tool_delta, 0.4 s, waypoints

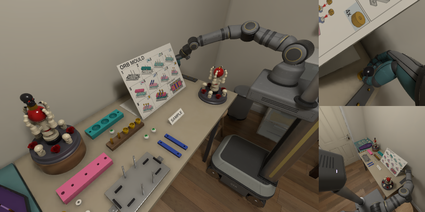R 109 529 1053, 0 100 0, -94 0 34, 26, tips 13 20 104, 20 59 105, 5 59 105. Base. Camera 1400, 0 64 77, 100 0 0

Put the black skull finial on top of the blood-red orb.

R422368427501500559485t500512497i499494499m500493498 B500500500
